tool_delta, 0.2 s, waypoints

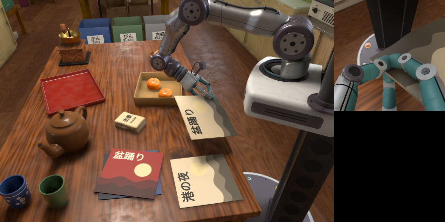R 157 524 792, 80 50 -33, -57 45 -69, 0, tips 0 -2 122, 5 3 122, -8 5 122. Camera 636, -1 60 80, 100 1 0

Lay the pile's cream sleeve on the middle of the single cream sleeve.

R524551479518486487538t500525479i469483466m532481468
